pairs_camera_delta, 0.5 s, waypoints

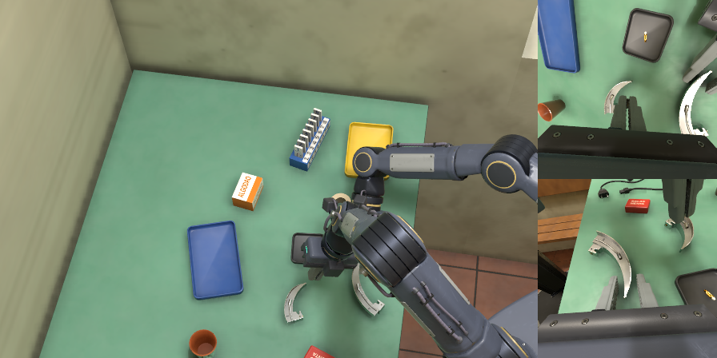R 194 184 1959, -14 98 11, -97 -15 18, 28. L 98 200 1884, -29 52 80, 95 7 31, 3. Camera 1807, -5 -51 -86

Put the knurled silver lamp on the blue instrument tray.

R: position x=+2 y=-52 z=-32 rotation rx=+0.0 ry=-0.1 rz=+0.0 grip=+1 | L: position x=-115 y=-15 z=+16 rotation rx=+3.4 ry=+8.6 rz=-5.3 grip=-3
